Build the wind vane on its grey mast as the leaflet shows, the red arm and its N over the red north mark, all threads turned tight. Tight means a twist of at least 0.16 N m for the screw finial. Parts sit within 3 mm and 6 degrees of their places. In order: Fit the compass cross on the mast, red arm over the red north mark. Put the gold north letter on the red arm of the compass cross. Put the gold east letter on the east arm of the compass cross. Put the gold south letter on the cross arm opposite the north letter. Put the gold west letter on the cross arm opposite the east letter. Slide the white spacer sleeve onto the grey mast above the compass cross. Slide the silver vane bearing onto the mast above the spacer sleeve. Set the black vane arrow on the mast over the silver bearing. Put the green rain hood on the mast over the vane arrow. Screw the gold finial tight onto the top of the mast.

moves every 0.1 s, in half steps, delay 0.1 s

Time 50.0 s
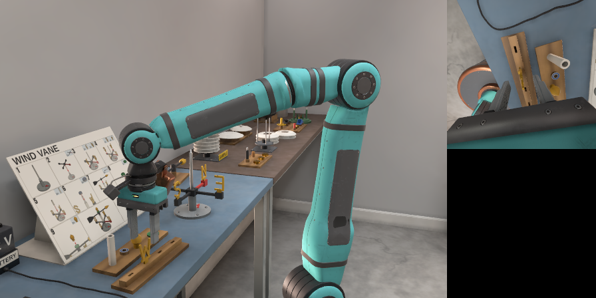C514 R452616487499600500410499543048

R504536501
R503526500
R502516501
hold
hold
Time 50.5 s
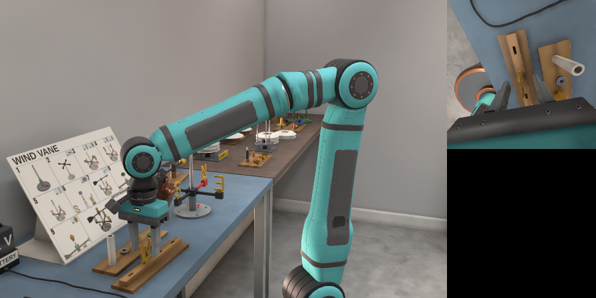C514 R453623487500600500410499543048

hold
R501498498500502500460
R501498498500502500460
R503498500500500500460
R502498501500500500478
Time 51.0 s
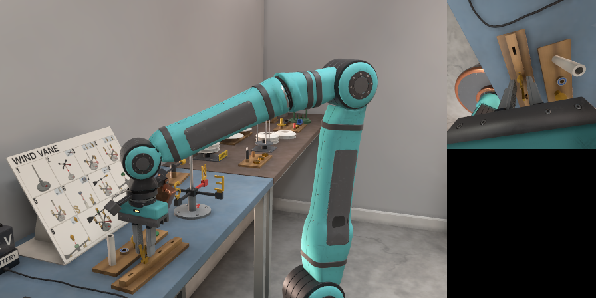C514 R452624487500600500410500543012

hold
hold
R503494500
R503474500
R503452502500498500500
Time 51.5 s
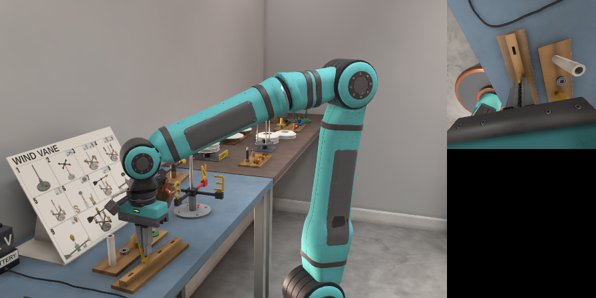C514 R453623487500600500410500543004

R503430517500492500500
R502424538500482500500
R501436577500466500500
R503454613500450500500
R502470639500438500500
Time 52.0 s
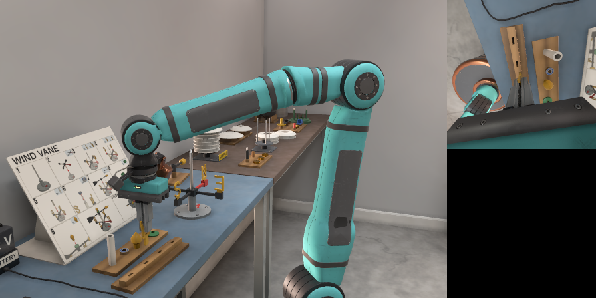C514 R452610495500600500405500531004

R502478649500432500500
R502480652502430501500
R505480651503430500500
R505480651504432501500
R502480652503432500500
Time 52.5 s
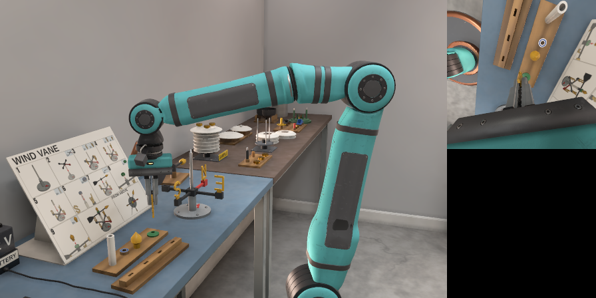C514 R452606526500600499402500482004

R502480652502432501500
R502480652502430501500
R503480650502430501500
R502480652502430501500
R502480652503432500500
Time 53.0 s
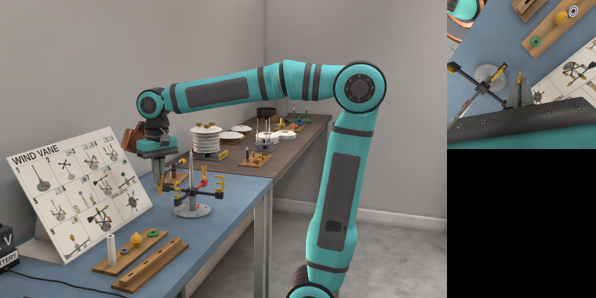C514 R452602555500600499420499440004

R502482649503434500500
R502494632503440500500
R501508609502450501500
R502524570502468501500
R503530534
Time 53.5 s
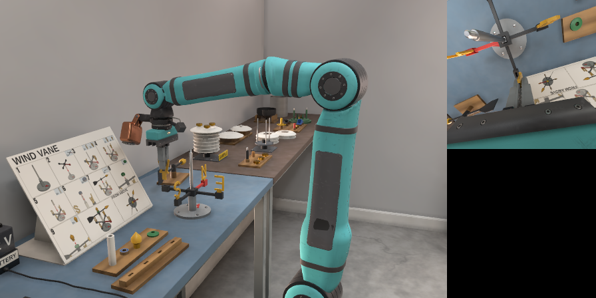C514 R452600586500600499458499409004

R503524510
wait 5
R501498498
hold
R500498497
hold
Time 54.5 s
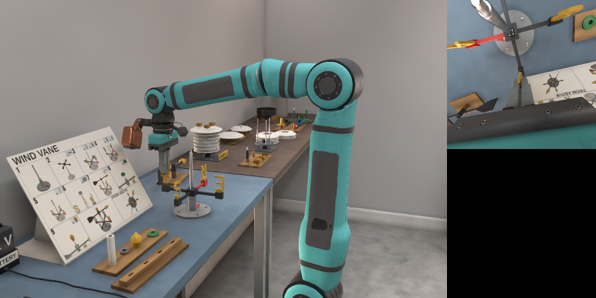C514 R452604588500600500461500408004

hold
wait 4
R504506498500498500500
R504514498
R504522498
R503522500
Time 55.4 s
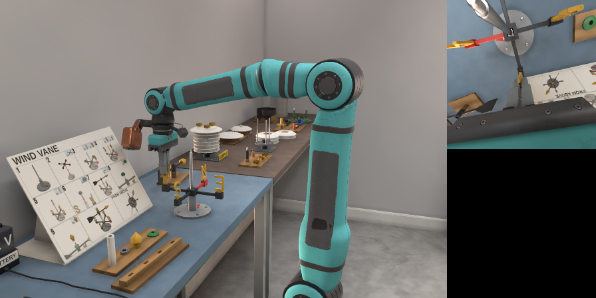C514 R452605588500600500462500408004

R503522500
R501518498
R501512498
R501506498
hold
